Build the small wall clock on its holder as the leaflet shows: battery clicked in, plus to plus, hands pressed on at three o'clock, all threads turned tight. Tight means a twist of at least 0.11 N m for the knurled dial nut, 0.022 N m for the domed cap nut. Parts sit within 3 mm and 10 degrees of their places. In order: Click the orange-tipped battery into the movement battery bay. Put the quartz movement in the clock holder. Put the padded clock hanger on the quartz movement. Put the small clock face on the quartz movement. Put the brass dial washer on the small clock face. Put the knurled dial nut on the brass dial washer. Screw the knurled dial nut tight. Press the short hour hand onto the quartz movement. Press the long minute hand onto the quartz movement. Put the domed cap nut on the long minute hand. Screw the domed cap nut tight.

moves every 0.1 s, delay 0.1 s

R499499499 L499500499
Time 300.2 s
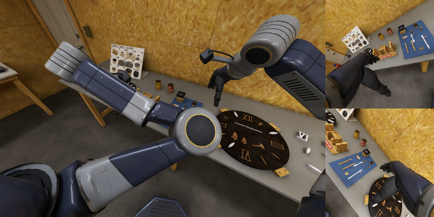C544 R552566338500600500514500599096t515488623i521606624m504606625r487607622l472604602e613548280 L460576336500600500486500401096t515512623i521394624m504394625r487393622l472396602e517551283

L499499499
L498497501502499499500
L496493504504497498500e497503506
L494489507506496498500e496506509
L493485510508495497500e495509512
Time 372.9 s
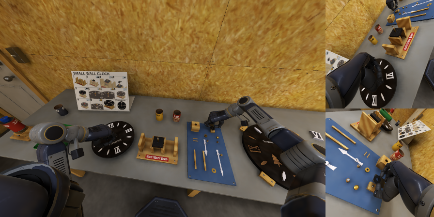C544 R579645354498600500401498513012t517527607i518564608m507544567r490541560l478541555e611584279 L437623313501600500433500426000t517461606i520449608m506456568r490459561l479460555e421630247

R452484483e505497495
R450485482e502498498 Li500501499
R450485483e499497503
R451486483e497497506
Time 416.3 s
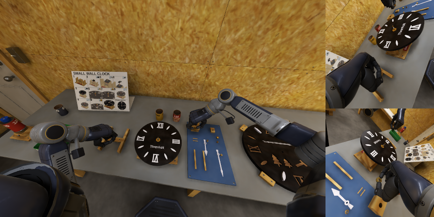C544 R543627338499600500401499489005t517532606i518560608m506545562r490543556l478542551e613572281 L438622314500600500432500426000t516459604i519450606m507456564r490458557l478459552e424631250

R448494485500495501500e480498521 Lm500499500r499500500l501500500
R449495485500495500500e477497522 Lm500500503r500501502l501501502
R450495485500494500500e475496522 Lt500498498i500503498m500501505r500501504l501501503
R454496486500495501500e473498521 Lt501491494i501509494
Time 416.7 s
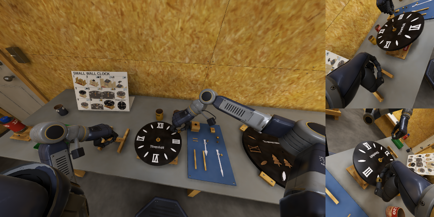C544 R520624331499600500402499480005t517532606i518560608m506545562r490543556l478542551e604570290 L438622314500600500432500426000t517461605i520448607m507455563r490458556l478458551e424631250

R459496488500495501500e474499518 Lt502485490i503514489m500500501r500500501
R465497489500496501500e478499514 Lt502487492i503511491m500500497r500499498l500499498
R471497491500497500500 Lt502492495i503507495
R479499493501498500500 Lt501497498i502503498m500500497r500499497
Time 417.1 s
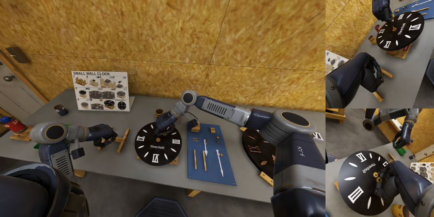C544 R502623326498600499404498473005t517532606i518560608m506545562r490543556l478542551e593569298 L438623313500600500432500426000t517459604i519449606m507456566r490458559l479459553e425631250

R487502495 Lt500502501i501498501m500500497l500499498
R494503497500499501500 Lt500503501m500499499l500500499
Lm500500502r500500501l501501501
R501500499 Lt501498499i500502499m500500504r500501503l501502503
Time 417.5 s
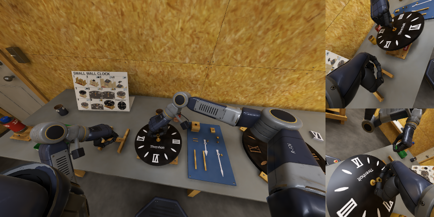C544 R495623324498600500404498471005t517532606i518560608m506545562r490543556l478542551e588570301 L438623314500600500432500426000t517461604i521448607m507455562r490457556l478458550e425631250

Lt502490495i502509494m500501504
Lt503483490i503515489m500500501l500500501
Lt502487492i503512492m500499498r499499498l500499498
Lt501492495i502508495m500500497
